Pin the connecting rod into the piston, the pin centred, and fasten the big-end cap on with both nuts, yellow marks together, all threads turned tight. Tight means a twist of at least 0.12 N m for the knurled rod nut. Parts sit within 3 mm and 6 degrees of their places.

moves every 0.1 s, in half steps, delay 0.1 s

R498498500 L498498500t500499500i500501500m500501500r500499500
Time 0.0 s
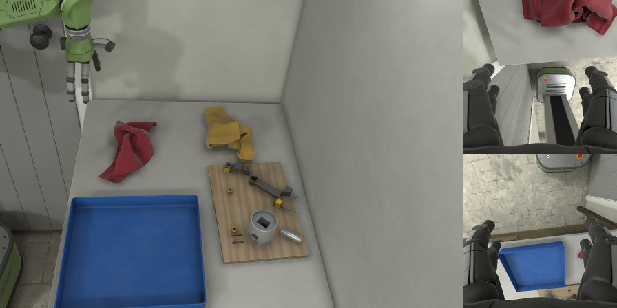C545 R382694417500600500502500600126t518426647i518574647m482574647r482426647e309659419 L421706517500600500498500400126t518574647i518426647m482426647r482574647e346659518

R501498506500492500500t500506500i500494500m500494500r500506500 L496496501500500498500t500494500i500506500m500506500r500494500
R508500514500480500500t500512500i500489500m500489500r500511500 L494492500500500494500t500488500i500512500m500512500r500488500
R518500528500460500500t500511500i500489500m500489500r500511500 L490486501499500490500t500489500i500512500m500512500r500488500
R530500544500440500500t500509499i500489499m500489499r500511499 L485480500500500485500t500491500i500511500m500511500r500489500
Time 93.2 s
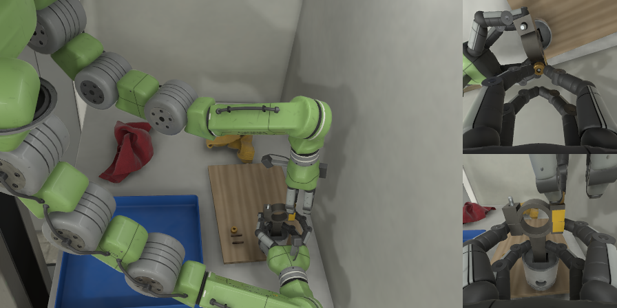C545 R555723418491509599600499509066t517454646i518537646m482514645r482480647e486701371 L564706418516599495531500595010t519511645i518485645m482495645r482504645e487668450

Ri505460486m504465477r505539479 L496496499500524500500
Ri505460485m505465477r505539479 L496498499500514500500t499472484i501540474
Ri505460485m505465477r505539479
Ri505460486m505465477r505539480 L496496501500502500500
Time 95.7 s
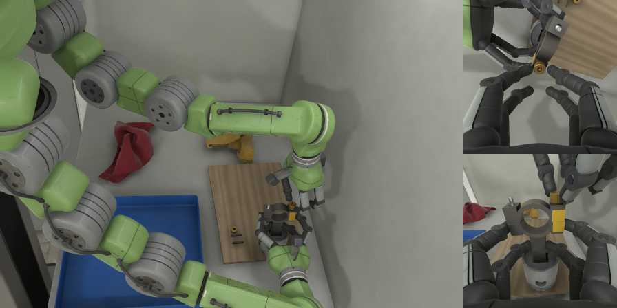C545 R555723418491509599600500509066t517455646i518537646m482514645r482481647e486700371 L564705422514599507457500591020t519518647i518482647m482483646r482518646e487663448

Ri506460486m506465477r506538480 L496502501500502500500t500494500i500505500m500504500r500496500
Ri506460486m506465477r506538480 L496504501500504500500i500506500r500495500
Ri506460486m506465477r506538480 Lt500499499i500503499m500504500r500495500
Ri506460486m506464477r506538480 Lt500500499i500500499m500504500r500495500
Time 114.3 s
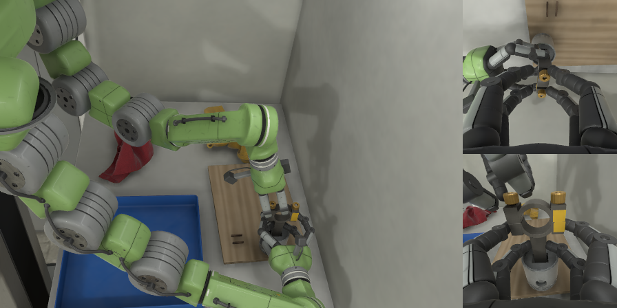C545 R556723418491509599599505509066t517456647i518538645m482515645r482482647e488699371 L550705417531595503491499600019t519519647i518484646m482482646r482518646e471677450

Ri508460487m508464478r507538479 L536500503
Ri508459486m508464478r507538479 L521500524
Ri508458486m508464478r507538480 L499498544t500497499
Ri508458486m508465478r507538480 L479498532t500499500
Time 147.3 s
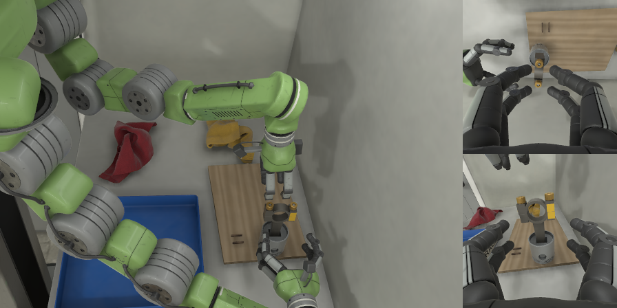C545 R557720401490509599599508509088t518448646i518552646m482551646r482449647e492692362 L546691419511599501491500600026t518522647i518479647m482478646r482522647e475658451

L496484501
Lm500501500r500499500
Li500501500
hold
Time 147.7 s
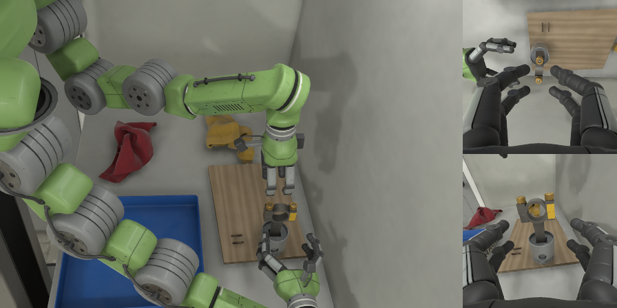C545 R557719401490509599599508509088t518448646i518552646m482551646r482449647e492692362 L546688419511599501491500600028t518522647i518478647m482477646r482523647e475655451

Lm500501500r500499500
Lt500499500m500501500r500499500
Lr500499500
hold
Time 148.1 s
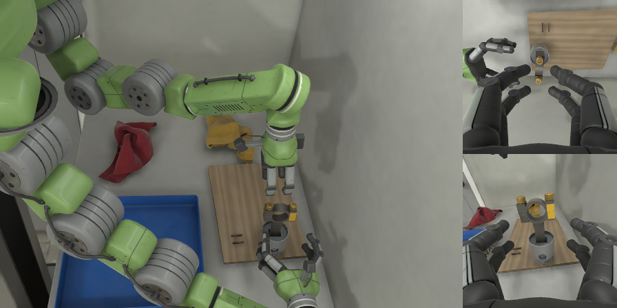C545 R556719401490509599599508509088t518448646i518552646m482551646r482449647e492692362 L546688419511599501491500600026t518521647i518479647m482479646r482522647e475655451

hold
hold
hold
hold
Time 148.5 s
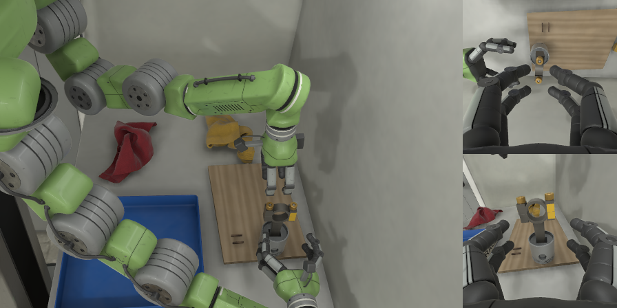C545 R556719401490509599599508509088t518448646i518552646m482551646r482449647e492692362 L546688419511599501491500600026t518521647i518479647m482479646r482521647e475655451

done
